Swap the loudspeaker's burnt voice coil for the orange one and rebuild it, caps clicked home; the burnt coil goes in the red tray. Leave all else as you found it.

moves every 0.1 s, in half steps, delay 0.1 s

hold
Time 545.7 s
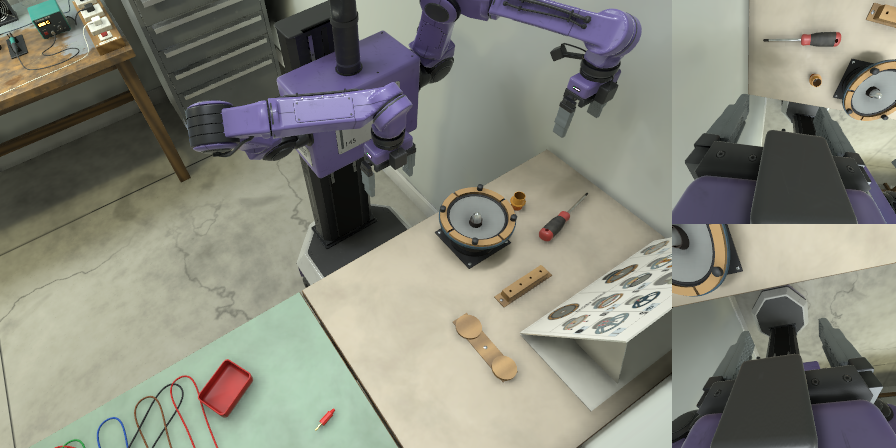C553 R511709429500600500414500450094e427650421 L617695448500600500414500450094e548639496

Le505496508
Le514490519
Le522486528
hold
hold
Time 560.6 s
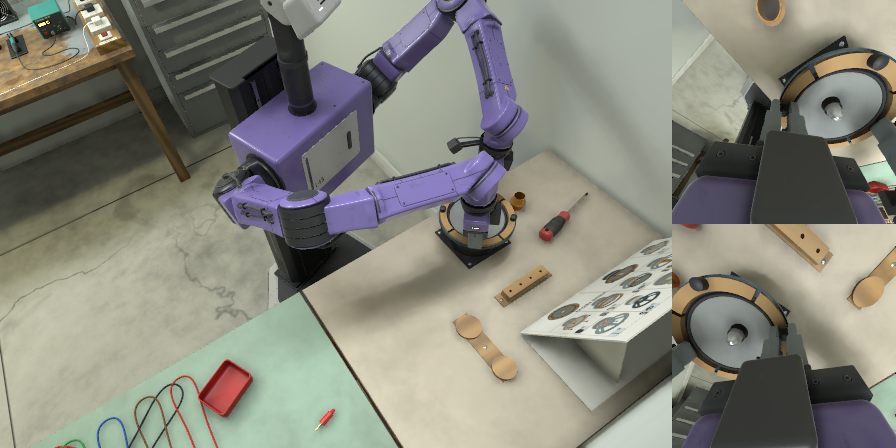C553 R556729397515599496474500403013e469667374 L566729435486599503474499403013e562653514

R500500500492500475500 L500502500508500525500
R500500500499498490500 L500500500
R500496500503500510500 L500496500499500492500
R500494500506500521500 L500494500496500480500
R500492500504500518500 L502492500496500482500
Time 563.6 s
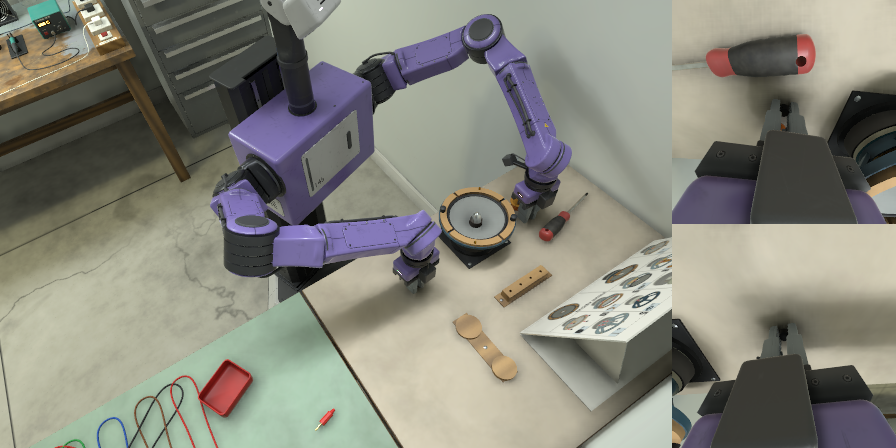C553 R522753384501600500419500442013e447666362 L597753428500600500410500457013e576675506

R500502500500500500517 L500500500500500500517
hold
R500502500
hold
R500496500 L500496500
R500474500500504500500 L500480500500502500500
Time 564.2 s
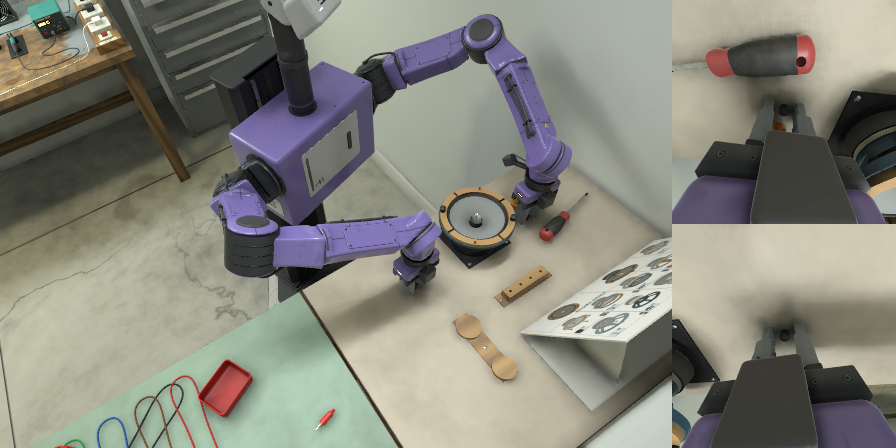C553 R522753384501600500419500442030e447666362 L597753428500600500410500457030e576675506

R500448502500510500500 L500460500500504500500
R501424506500522500500e482464519 L500440498500514500500e495486508
R505410512500532500500e486458525 L496428498500526500500
R512406523500540500500e493452534 L494424495500532500500
R519408534500542500500 L493422491500534500500
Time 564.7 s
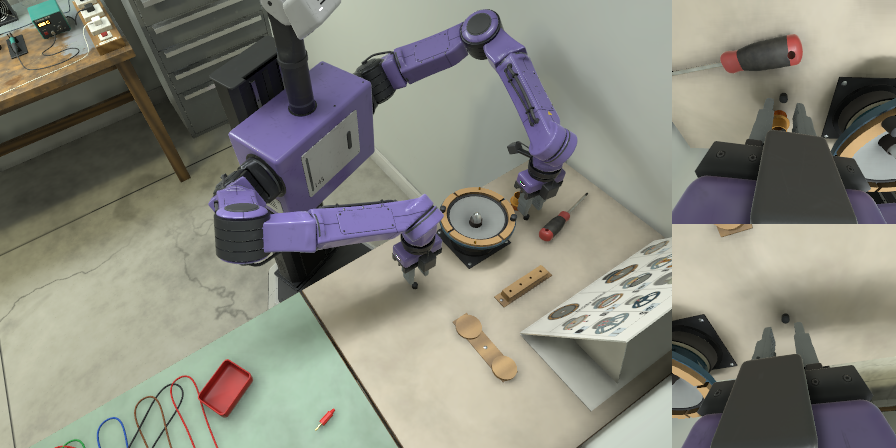C553 R523737386501600500409501458030e444658366 L597741428500600499405500470030e574671508

R526420548500542500500 L487424487500536500500
R533432561502542500500 L481426482500536500500
R538448572502542500500e539462560 L472434474500536500500
R543462580502542500500e545470562 L465442465500534500500
R545476584500542500500e551476565 L458458454500534500500
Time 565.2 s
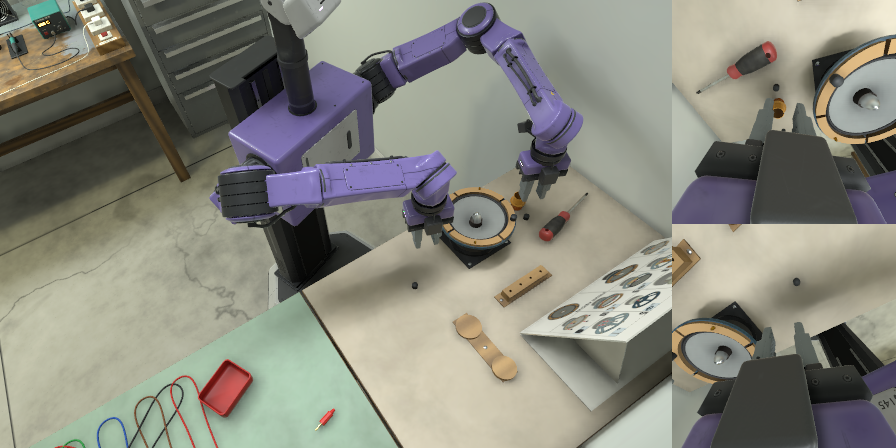C553 R530723400500600500401500490030e451648379 L592725423500600499400500497030e571666505

R547486586500542500500e554482569 L452472450502534500500
R547498586500540500500e554486569 L448490447500534500500
R545508582500538498500e553494565 L450504452500532500500
R535518563500530498500 L463516463500524500500
R524522544502522498500 L478522476500518500500
